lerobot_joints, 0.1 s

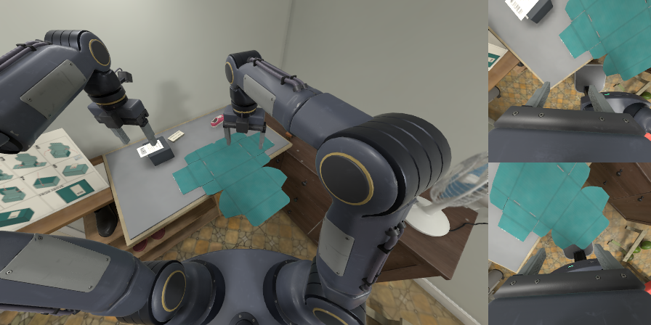R joints -58 35 -34 71 1 89 38, 441 -1 1215, -1 -1 -100, -18 -98 1, 96. L joints -1 6 2 78 -20 97 -5, 407 312 1258, -1 0 -100, -9 -100 0, 76. Torso joints 578. Base. Head 0 50. Camera 49 1 1587, 64 0 -77, 0 -100 0
{"right_j1.pos": -57.7, "right_j2.pos": 34.8, "right_j3.pos": -33.8, "right_j4.pos": 70.8, "right_j5.pos": 0.6, "right_j6.pos": 89.0, "right_j7.pos": 37.6, "right_grip.pos": 87, "left_j1.pos": -1.1, "left_j2.pos": 6.1, "left_j3.pos": 2.1, "left_j4.pos": 77.8, "left_j5.pos": -20.3, "left_j6.pos": 97.1, "left_j7.pos": -4.5, "left_grip.pos": 69, "t1.pos": 577.9, "forward.pos": 0.0, "left.pos": 0.0, "turn_left.pos": 0.0, "pan.pos": 0.0, "tilt.pos": 50.3}

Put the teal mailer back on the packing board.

{"right_j1.pos": -60.0, "right_j2.pos": 40.0, "right_j3.pos": -33.9, "right_j4.pos": 73.8, "right_j5.pos": 4.0, "right_j6.pos": 81.8, "right_j7.pos": 49.2, "right_grip.pos": 51, "left_j1.pos": 0.1, "left_j2.pos": 8.2, "left_j3.pos": 1.7, "left_j4.pos": 79.6, "left_j5.pos": -20.2, "left_j6.pos": 92.4, "left_j7.pos": -9.1, "left_grip.pos": 33, "t1.pos": 578.0, "forward.pos": -0.1, "left.pos": 0.1, "turn_left.pos": 0.0, "pan.pos": 0.1, "tilt.pos": 50.3}
